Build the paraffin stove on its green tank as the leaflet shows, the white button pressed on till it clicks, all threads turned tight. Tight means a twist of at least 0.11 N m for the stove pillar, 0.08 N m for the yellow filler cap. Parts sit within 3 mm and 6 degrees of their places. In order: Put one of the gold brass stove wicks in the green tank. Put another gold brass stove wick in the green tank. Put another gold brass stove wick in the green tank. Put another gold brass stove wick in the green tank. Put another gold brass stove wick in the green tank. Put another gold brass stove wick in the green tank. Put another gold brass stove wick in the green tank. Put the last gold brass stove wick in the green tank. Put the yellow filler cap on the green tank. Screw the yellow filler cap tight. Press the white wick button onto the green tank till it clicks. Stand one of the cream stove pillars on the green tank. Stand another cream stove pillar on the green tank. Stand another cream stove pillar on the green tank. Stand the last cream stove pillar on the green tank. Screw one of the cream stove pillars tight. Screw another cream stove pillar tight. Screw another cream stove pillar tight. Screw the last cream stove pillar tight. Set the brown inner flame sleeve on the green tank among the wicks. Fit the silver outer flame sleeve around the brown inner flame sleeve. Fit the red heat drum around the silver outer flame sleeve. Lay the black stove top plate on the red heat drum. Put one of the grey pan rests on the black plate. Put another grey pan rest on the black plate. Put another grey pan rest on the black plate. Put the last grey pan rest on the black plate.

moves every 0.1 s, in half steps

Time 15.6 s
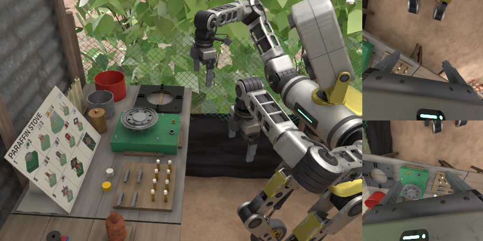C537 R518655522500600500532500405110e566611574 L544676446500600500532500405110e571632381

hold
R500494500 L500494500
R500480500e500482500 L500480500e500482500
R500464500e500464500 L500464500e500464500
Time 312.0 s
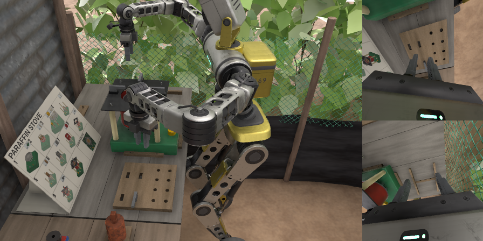C537 R436680617500600500508500600064e496632656 L463699473500600501586500449025e508632419

L483556428500464500500
L484558427497462501500
L482562426499462502500e522520488
L483566428500464500500e518518490
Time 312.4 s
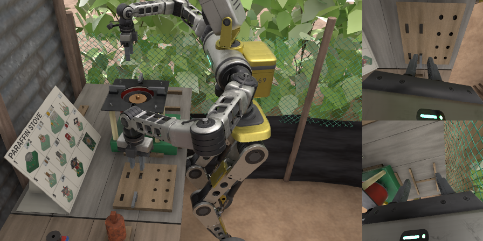C537 R436680617500600500508500600064e496632656 L459712457500600500597500475025e514638415

L486566435500468500500e508520495
L487564445499472502500
L490554466499482502500
L498540485500492500500
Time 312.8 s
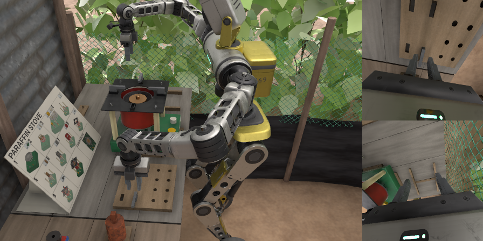C537 R436680616500600500508500600064e496632656 L457725447500600500600500492025e515642415

L498518496
L500506500
hold
hold
hold
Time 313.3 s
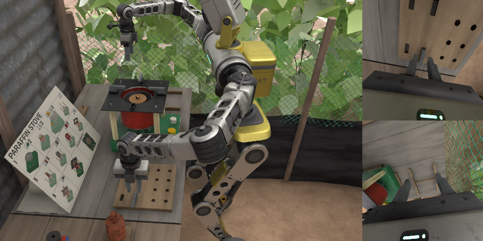C537 R436680617500600500508500600064e496632656 L457726447500600500600500493025e515643415

L499518502
L501536503
L501542503
L500534500
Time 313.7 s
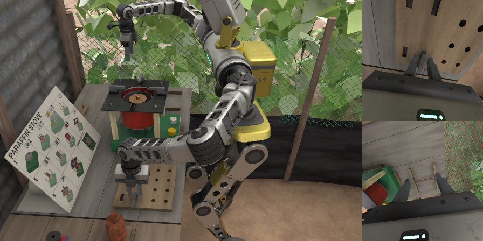C537 R436680617500600500508500600064e496632656 L457733447500600500600500493025e513645416

L502520501
hold
hold
L498500499500500500481
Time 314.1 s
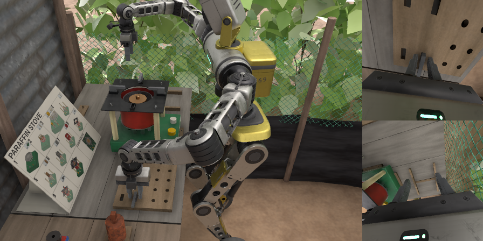C537 R436680617500600500508500600064e496632656 L457735447500600500600500493023e512646416

L498500499
hold
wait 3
L500478500
L501456503500498500500
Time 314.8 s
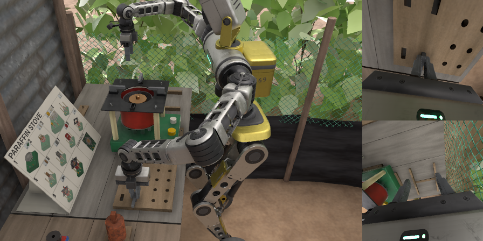C537 R436680617500600500508500600064e496632656 L457735447500600500600500493009e513646416

L499442509500488500500
L497438520500474500500
Re500502500 L496430537500450500500e493472503
L495424553500428500500e486468508
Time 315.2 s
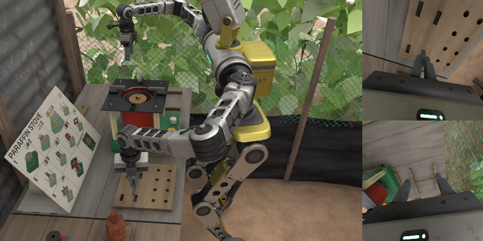C537 R436680616500600500508500600064e496632656 L456720452500600500599500514009e514641415

L496424561500418500500e477468514
Re501492498 L495428562501414498500
L495430562501414498500
L495432562500414500500
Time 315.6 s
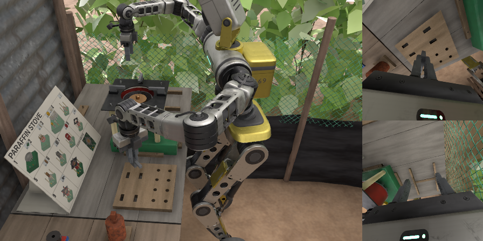C537 R436680617500600500508500600064e496631656 L455704465500600500572500569009e509634419

L496436561500414500500
L496438561500414500500
L495438562500414500500
L495440562501414498500e468456537
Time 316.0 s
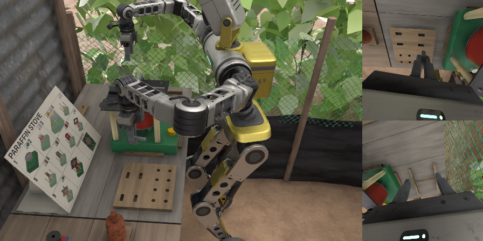C537 R436680617500600500508500600064e496631656 L454690479500600500517500599009e502628425

L493440561501414498500
L493442561500414500500
L495446562500414500500
L496446561500414500500
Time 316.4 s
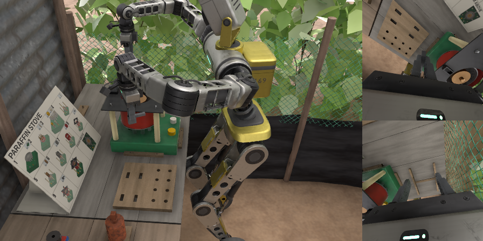C537 R436680617500600500508500600064e496631656 L453679490500600500462500592009e495618434

L494450560500414500500
L493454561500416500500
L494464560500418500500
L495474558502420501500e487462551
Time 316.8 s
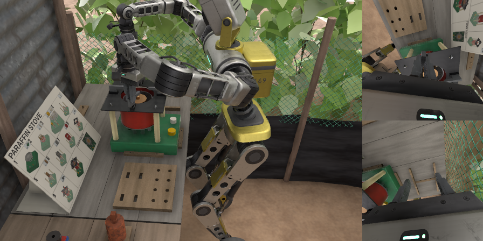C537 R436680617500600500508500600064e496631656 L452668505500600500411501545009e491610445

L497494547502434501500
L498512534500452500500
L498528518500472500500
L498530508500488500500
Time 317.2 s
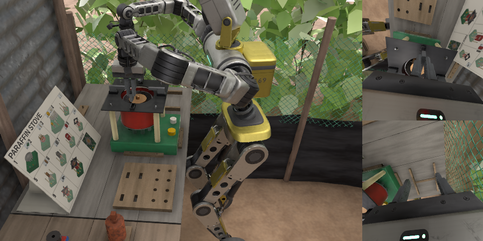C537 R436680617500600500508500600064e496631656 L451669513500600500400500509009e489607452

L499520502
hold
hold
hold
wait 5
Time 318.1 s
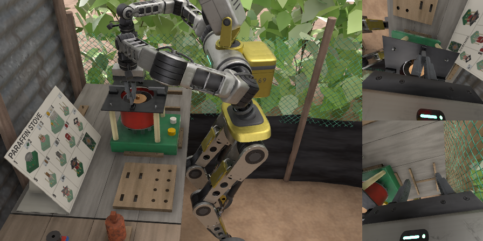C537 R436680617500600500508500600064e496631656 L451672513500600500400500508009e488608452

L503508499
L504518498500498500500
L501520498
L500516500
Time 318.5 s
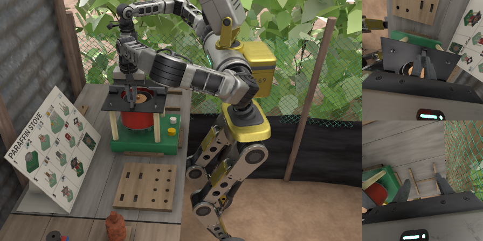C537 R436680617500600500508500600064e496631656 L451675513500600500400500507009e488609452

L500516500
L500514500
L500508500
hold
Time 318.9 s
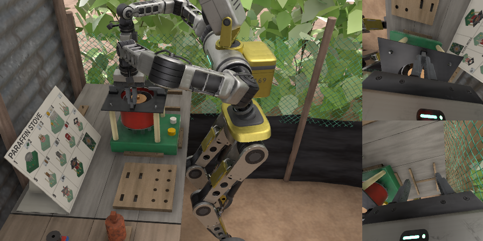C537 R436680617500600500508500600064e496631656 L451678513500600500400500507009e487610452

hold
L500502500500500500513
hold
hold
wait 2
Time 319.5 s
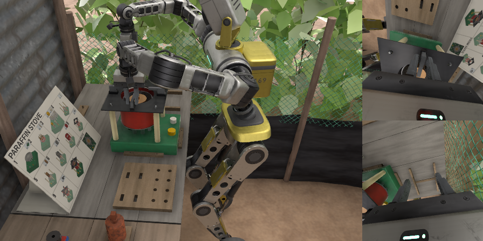C537 R436680617500600500508500600064e496631656 L451678513500600500400500507022e487610452

hold
L500482500
L501468498
L506466487
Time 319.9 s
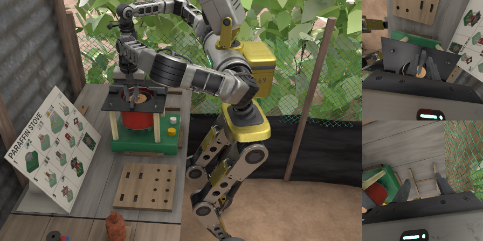C537 R436680617500600500508500600064e496631656 L451674513500600500400500507022e488609452

L510472469500500500506
L518486443
L527498422500500500506
L529510410
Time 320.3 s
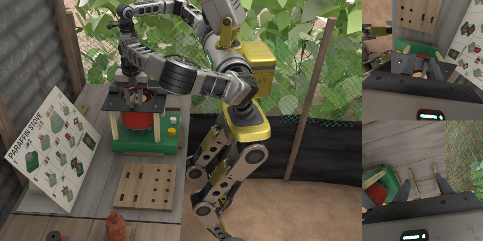C537 R436680617500600500508500600064e496631656 L456671499500600500400500507033e494608442

L529520407500500500505
L531524407
L531526407500500500505
L530526408e567530440
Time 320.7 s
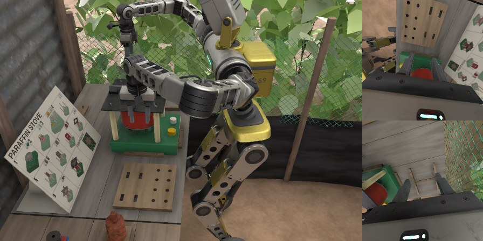C537 R436680617500600500508500600064e496631656 L463677479500600501400500507043e507615425

L529526410500500500505e569532449
L528526412e569538453
L527524418
L521518435498500499500
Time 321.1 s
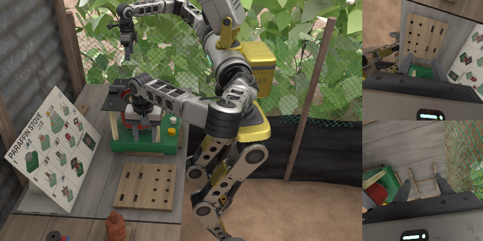C537 R436680617500600500508500600064e496631656 L468681462499600501400499507048e523623415

L515514457
L506508478
L502502492498500499503
hold
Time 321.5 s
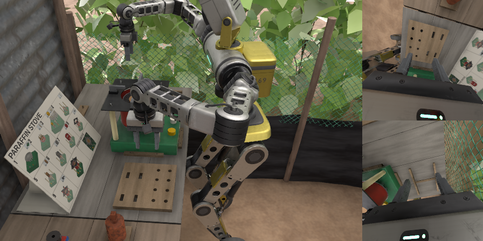C537 R436680617500600500508500600064e496631656 L470683456500600500400500507051e527626412

L499500502500500500500
hold
hold
hold
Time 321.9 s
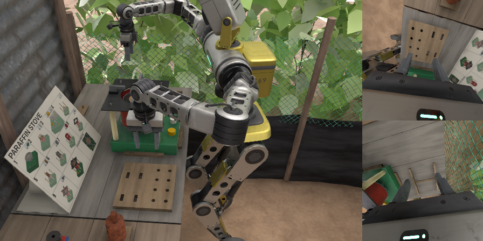C537 R436680617500600500508500600064e496631656 L470683456500600500400500507051e527626412

hold
hold
hold
hold
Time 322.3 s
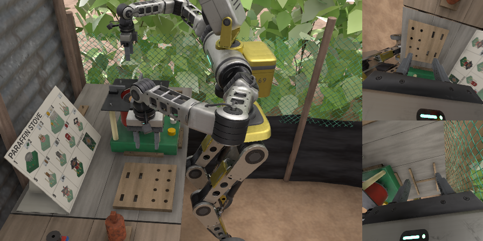C537 R436680617500600500508500600064e496631656 L470683456500600500400500507051e527626412

done
